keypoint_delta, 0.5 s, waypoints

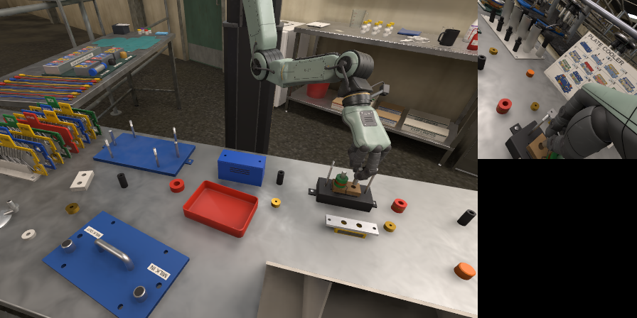R 326 406 480, 1 100 -6, 13 -6 -99, 0, tips 20 46 149, 31 59 150, 8 68 150, -13 50 68. Camera 518, 1 62 79, 100 -2 0

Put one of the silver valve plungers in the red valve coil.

R500462500t500508498i499498499m500494497r499501499
